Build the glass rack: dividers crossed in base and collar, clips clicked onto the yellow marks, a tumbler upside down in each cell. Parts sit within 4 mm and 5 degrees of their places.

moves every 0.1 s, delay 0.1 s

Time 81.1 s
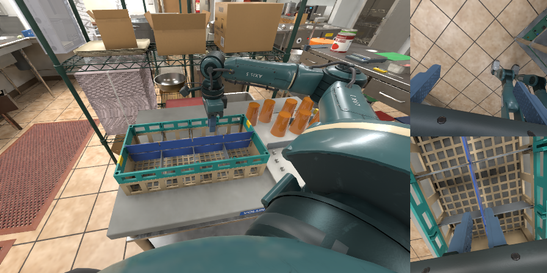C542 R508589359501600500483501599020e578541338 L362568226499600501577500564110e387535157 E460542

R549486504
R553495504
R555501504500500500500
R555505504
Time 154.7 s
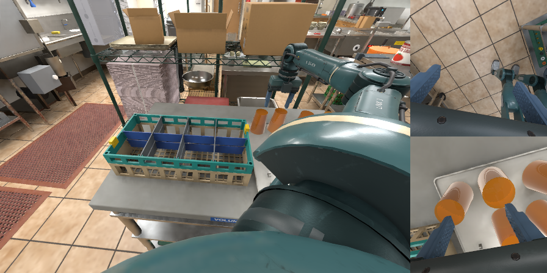C542 R582594403499600500600501490078e592539328 L363568214499600501571500570110e393536147 E455542

R519501506
R509501503
hold
R500500500
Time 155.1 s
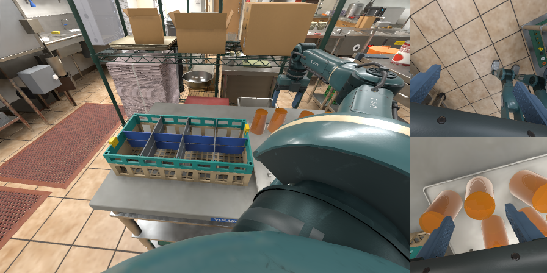C542 R589594405500600500600500490078e590540330 L363568214499600501571500570110e393536147 E455542

hold
R501501500
R501506501
R502512501
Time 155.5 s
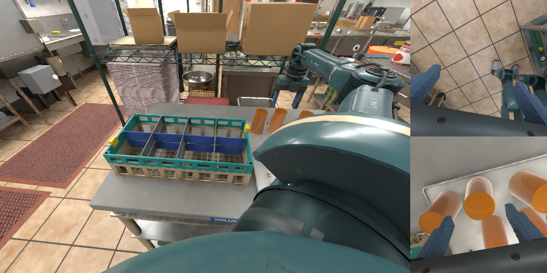C542 R589595405500600500600500490078e590540330 L363568214499600501571500570110e393536147 E455542

R501517501
R501520501
R500521501500499500500
R500520500
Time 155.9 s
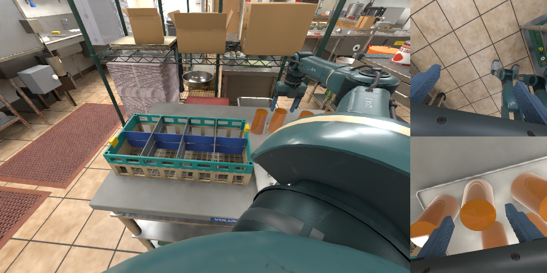C542 R590602405500600500600500491078e589541331 L363568214499600501571500570110e393536147 E455542

R500518500
R500515500
R500509500
hold
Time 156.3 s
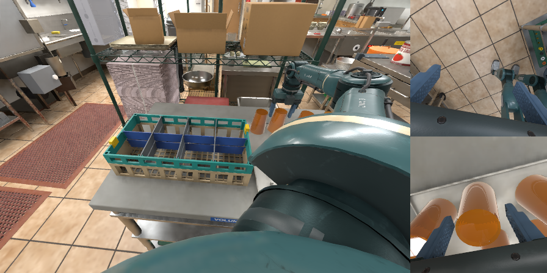C542 R590610405500600500600500491078e588542332 L363568214499600501571500570110e393536147 E455542

hold
R500499500500500500495
hold
R500500500500500500495
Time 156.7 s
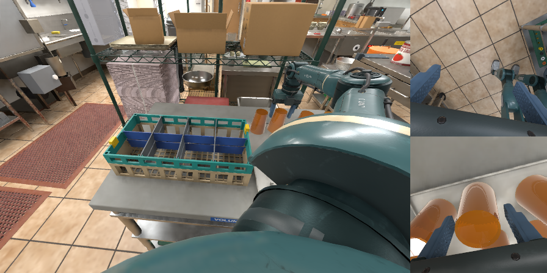C542 R590610405500600500600500491073e588542332 L363568214499600501571500570110e393536147 E455542

hold
R500500500500500500495
hold
R500500500500500500495
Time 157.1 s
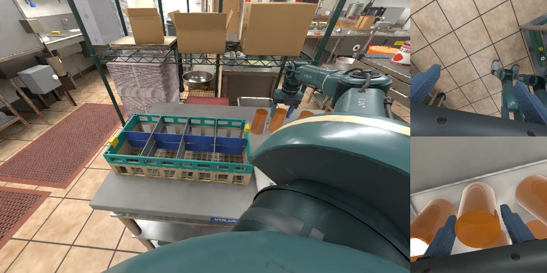C542 R590610405500600500600500491064e588542332 L363568214499600501571500570110e393536147 E455542

hold
R500500500500500500495
hold
R500500500500500500495
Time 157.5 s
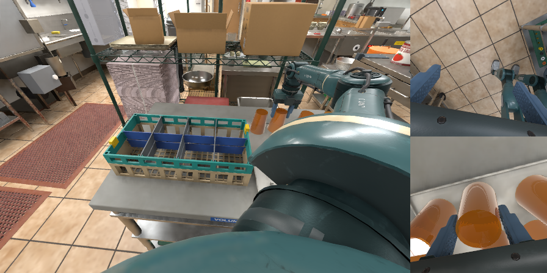C542 R590610405500600500600500491059e588542332 L363568214499600501571500570110e393536147 E455542

R500500500500500500504
hold
hold
R500492500
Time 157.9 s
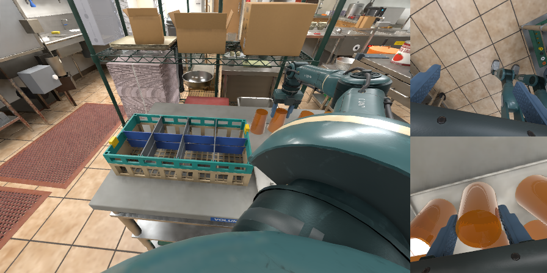C542 R590610405500600500600500491059e588542332 L363568214499600501571500570110e393536147 E455542

R500483500
R500471500
R500460500
R499451499
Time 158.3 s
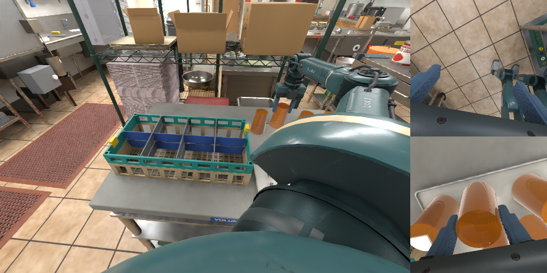C542 R590600406500600500600500491059e589541331 L363568214499600501571500570110e393536147 E455542

R497447498
R491448497
R483452495
R472461491
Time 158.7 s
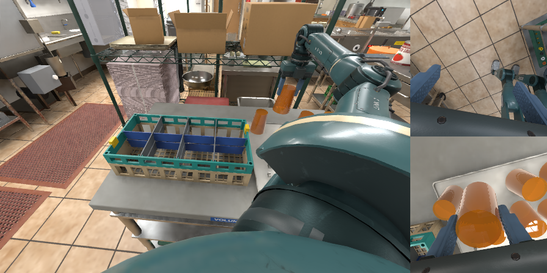C542 R587578405500600500600500491059e588539331 L363568214499600501571500570110e393536147 E455542

R463472488
R455485486
R449495484
R446502483499500500500
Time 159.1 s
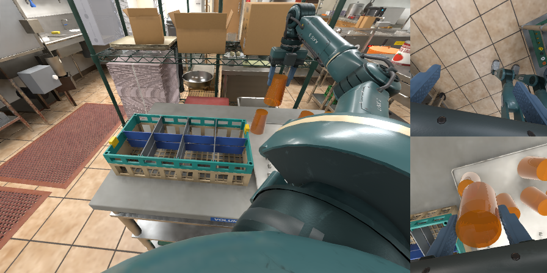C542 R570567399501600501600499491059e588538331 L363568214499600501571500570110e393536147 E455542

R446505482
R447506483
R446507483
R446507483
